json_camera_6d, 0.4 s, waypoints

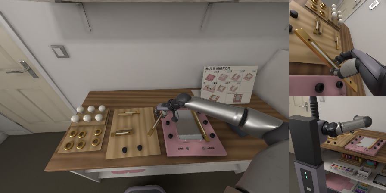R 97 120 598, 2 74 67, -84 -35 42, 16, tips 13 25 104, 20 53 105, 5 53 105, -8 36 48. Base. Head -3 43. Camera 599, 0 -73 -68
{"arm": {"position": [0.097, 0.120, 0.598], "rotation": [-0.547, 0.574, -0.610, -0.837, -0.353, 0.418], "gripper": 0.016, "thumb": [0.013, 0.025, 0.104], "index": [0.020, 0.053, 0.105], "middle": [0.005, 0.053, 0.105], "ring": [-0.008, 0.036, 0.048]}, "base": [0.000, 0.000, 0.000], "head": [-0.050, 0.749]}

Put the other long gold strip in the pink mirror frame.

{"arm": {"position": [0.188, 0.125, 0.611], "rotation": [-0.033, 0.680, -0.733, -0.999, -0.005, 0.040], "gripper": 0.002, "thumb": [0.013, 0.028, 0.103], "index": [0.020, 0.052, 0.105], "middle": [0.005, 0.051, 0.104], "ring": [-0.008, 0.035, 0.050]}, "base": [0.000, 0.000, 0.000], "head": [-0.050, 0.749]}
